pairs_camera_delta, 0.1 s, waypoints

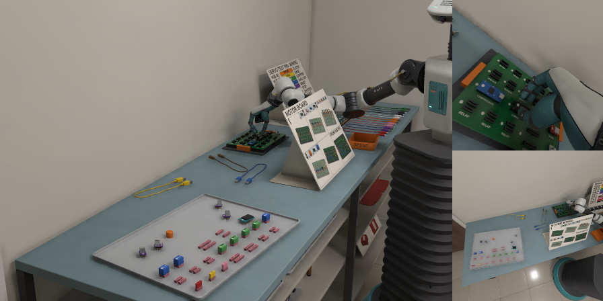R 140 -84 2340, 0 95 31, -89 -15 43, 17, tips 15 31 124, 24 63 125, 7 63 125, -10 41 62, -22 40 56. Base. Camera 722, 0 -95 -31

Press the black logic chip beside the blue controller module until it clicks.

position x=+0 y=+1 z=+0 grip=-1 thumb thumb_x=+0 thumb_y=+0 thumb_z=+0 index index_x=+0 index_y=+0 index_z=+0 middle middle_x=+0 middle_y=+0 middle_z=+0 ring ring_x=+0 ring_y=+0 ring_z=+1 little little_x=+0 little_y=+0 little_z=+1 | base forward=+0 left=+0 turn_left=+0.0
